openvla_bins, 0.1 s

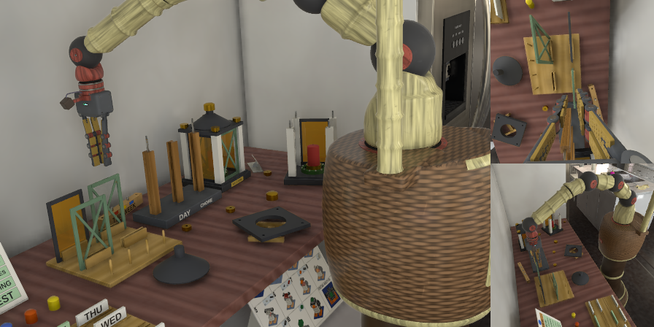R -377 -15 1610, 8 95 31, -80 -12 58, 19. Base. Camera 697, -7 -95 -31

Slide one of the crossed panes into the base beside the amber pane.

126 131 128 128 127 128 37 128 128 128
